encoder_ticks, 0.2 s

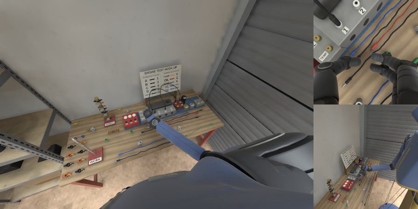R joints 8 19 -34 105 17 -99 158, 663 -183 92, 20 -23 -95, -78 -62 -1, 22, tips 0 -23 159, 15 22 160, -15 22 160. Torso joints 926. Base. Camera 129 -31 1011, 62 -21 -75, -33 -94 0
2141,2264,1665,3244,2241,918,3850,22,0,-23,159,15,22,160,-15,22,160,926,0,0,2048

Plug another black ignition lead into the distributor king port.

2171,2200,1647,3192,2367,854,3902,22,0,-24,159,15,22,160,-15,22,160,925,0,0,2048
